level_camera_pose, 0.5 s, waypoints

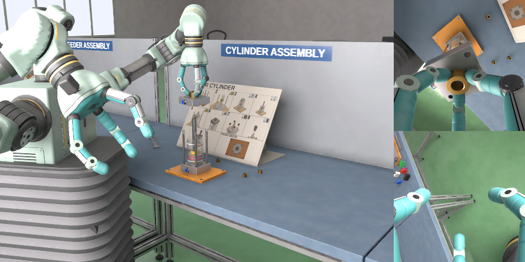R -119 197 670, 62 75 -24, -70 66 27, 86, tips 0 -51 147, 45 25 147, -45 25 147. L -11 221 1418, 0 100 1, 75 0 67, 25, tips 0 18 145, 18 -11 146, -19 -12 146. Base. Camera 504, 0 24 97, 100 2 0
R470549418562575476430566527086t500500500i500500500m500500500 L497555605500600501575500567025t500500500i500500500m500500500 B500500500

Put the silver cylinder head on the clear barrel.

R470549418562575476430567527086t500499500m499500500 L497572602500600499562501579010t499482491i467513479m534516475
